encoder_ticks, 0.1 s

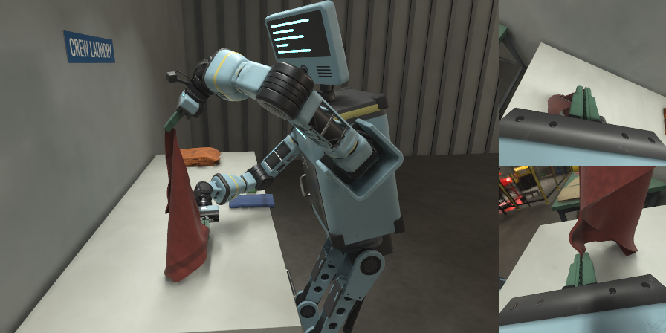R joints 51 15 -47 78 94 -63 -70, 468 56 906, -10 90 -43, 99 13 2, 3. L joints 146 34 -106 100 90 -67 77, 549 126 1310, 67 -13 -73, 6 -97 23, 3. Torso joints 493. Base. Camera 356 1134 1489, -4 -95 -29, -100 5 -2
2632,2215,1511,2931,3113,1329,1253,3,3712,2432,840,3189,3074,1283,2927,3,493,0,0,2048

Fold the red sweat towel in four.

2629,2236,1507,2965,3100,1331,1280,5,3712,2423,833,3176,3093,1266,2990,0,493,0,0,2048
